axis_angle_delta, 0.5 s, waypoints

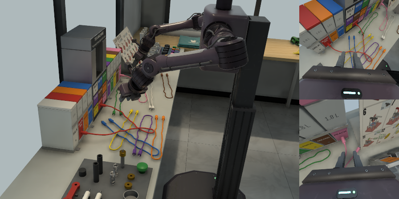R 536 -448 893, 46 -14 -88, -28 -96 0, 24. L 443 300 1015, 44 -51 -74, -76 -64 0, 24. Base. Camera 200 1526 1620, 10 -89 -44, -99 -13 5

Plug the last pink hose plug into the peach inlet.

right position: -1.0 -0.5 -1.5; rotation: 0.11 0.19 -0.98 25.0
left position: 0.0 0.0 0.0
base: 0.0 0.0 0.0
